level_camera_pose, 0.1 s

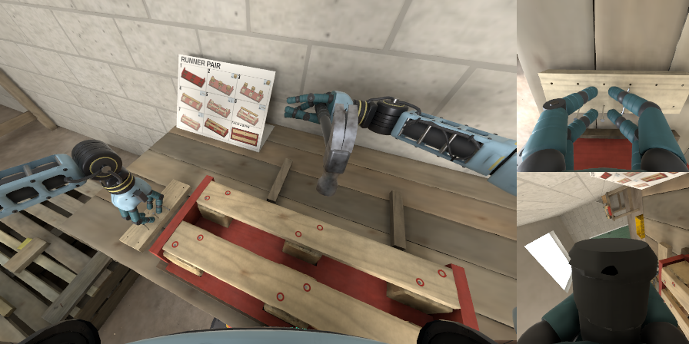R 93 258 436, -97 -3 22, -10 95 -31, 0, tips 19 24 126, 19 34 141, -19 11 140, -19 -10 139. L -319 500 257, 5 100 -2, 39 0 92, 13, tips 19 15 131, 19 -15 131, -19 -14 131, -19 14 131. Base. Head 0 50. Camera 517, 0 77 63, 100 0 0
R523564359403497522490595469000t500500500i500500500m500500500r500500500 L420625314505600498539500592013t500500500i500500500m500500500r500500500 B500500500 E500500

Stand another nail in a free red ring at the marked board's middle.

R523564359402499522491593466000t500532463i500440482m500491498 L420626314505600498539500592013
